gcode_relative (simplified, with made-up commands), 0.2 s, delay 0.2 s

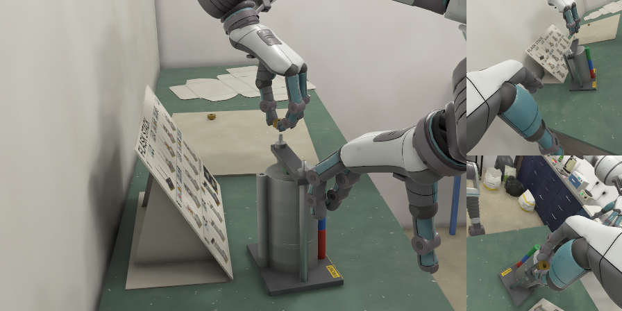R 617 81 270, 1 1 -100, -64 77 0, 16, tips 22 38 153, 34 74 154, 8 75 154. L 551 501 262, 3 -23 -97, -66 73 -19, 119, tips 22 14 152, 30 -130 154, 6 -130 154. Base. Camera 734 1163 620, -3 -93 -36, -100 4 -4

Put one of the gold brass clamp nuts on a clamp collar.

T1 G91 G1 X-0.2 Y-0.1 Z-6.1 A0.0 B0.3 C0.0 S0.8
